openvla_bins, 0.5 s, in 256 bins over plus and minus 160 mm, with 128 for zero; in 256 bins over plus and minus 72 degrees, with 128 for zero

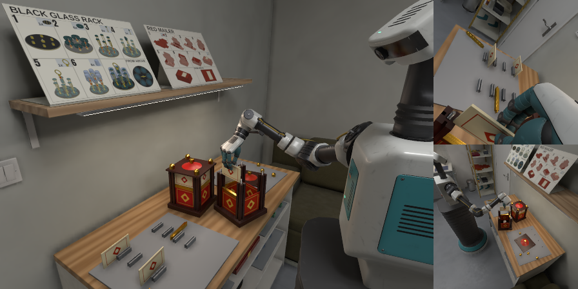R 64 100 1098, -5 95 31, -76 16 -63, 0, tips 15 39 124, 24 53 125, 6 53 126, -10 43 56, -22 41 51. Base. Camera 724, 0 -94 -33

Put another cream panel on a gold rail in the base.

128 135 131 128 128 128 0 128 128 128 128 128 128 128 128 128 128 128 128 128 128 128 128 128 128
